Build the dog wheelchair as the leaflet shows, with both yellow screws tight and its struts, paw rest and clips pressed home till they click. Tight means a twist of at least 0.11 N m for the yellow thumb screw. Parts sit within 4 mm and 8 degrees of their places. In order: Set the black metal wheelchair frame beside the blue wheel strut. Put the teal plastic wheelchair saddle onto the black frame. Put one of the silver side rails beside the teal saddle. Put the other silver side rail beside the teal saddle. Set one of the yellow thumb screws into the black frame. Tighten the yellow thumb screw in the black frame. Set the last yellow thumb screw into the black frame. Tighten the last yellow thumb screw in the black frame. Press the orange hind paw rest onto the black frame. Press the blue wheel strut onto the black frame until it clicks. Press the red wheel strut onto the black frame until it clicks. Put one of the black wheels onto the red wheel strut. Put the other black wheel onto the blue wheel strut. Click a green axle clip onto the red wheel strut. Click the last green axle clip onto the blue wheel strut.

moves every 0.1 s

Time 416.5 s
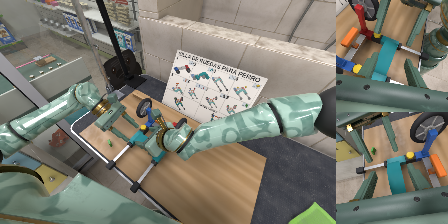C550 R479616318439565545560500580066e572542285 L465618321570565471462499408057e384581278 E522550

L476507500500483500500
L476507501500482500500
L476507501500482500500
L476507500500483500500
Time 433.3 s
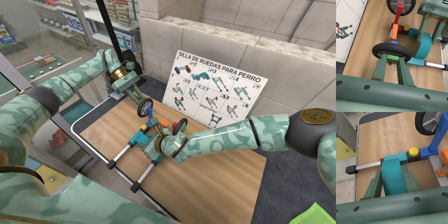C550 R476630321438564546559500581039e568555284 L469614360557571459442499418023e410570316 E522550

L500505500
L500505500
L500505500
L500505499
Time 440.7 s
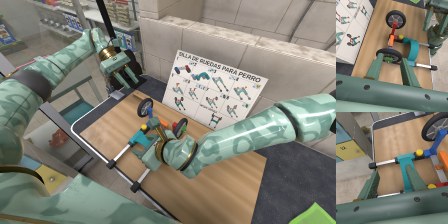C550 R478610307438564546559500581056e575540284 L463594365562564455442499418038e409560319 E522550

done
